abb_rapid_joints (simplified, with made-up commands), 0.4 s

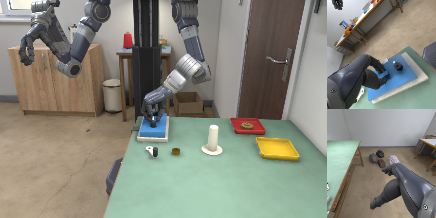R joints 49 37 -25 116 41 -96 36, 498 -276 279, 27 49 -83, 92 -39 7, 96, tips 15 -12 123, 21 106 124, 4 106 125, -13 107 122, -28 104 102. L joints 27 34 -37 77 58 -93 -70, 487 111 56, 0 -3 -100, -6 100 -3, 13, tips 15 -33 124, 24 -61 126, 7 -61 125, -10 -42 56, -22 -41 52. Torso joints 604. Base. Camera 1362 220 459, -92 -8 -38, -9 100 1
T_ROB_R: MoveAbsJ [49.2,37.3,-24.9,115.7,41.0,-96.3,36.2], v10, fine, tool0;
T_ROB_R: g_MoveTo 96.0;
T_ROB_R: Set_thumb [14.9,-12.0,123.1];
T_ROB_R: Set_index [21.1,105.6,124.2];
T_ROB_R: Set_middle [3.9,106.3,125.3];
T_ROB_R: Set_ring [-12.6,106.7,121.6];
T_ROB_R: Set_little [-28.2,104.4,102.2];
T_ROB_L: MoveAbsJ [27.2,34.0,-37.4,77.3,58.0,-92.7,-70.0], v10, fine, tool0;
T_ROB_L: g_MoveTo 13.3;
T_ROB_L: Set_thumb [15.2,-32.8,124.4];
T_ROB_L: Set_index [24.0,-60.9,125.7];
T_ROB_L: Set_middle [6.9,-61.4,125.1];
T_ROB_L: Set_ring [-9.8,-41.6,56.3];
T_ROB_L: Set_little [-22.3,-41.0,51.8];
Set_torso [603.6];
Set_base [0.0,0.0,0.0];

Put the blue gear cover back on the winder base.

T_ROB_L: MoveAbsJ [27.1,34.3,-37.3,77.7,58.1,-93.1,-69.5], v10, fine, tool0;
T_ROB_L: g_MoveTo 24.2;
T_ROB_L: Set_thumb [15.1,-24.6,124.3];
T_ROB_L: Set_index [24.0,-68.9,125.7];
T_ROB_L: Set_middle [7.0,-68.3,125.1];
T_ROB_L: Set_ring [-9.8,-40.6,62.2];
T_ROB_L: Set_little [-21.2,-40.3,55.5];
Set_base [-0.1,0.0,0.0];
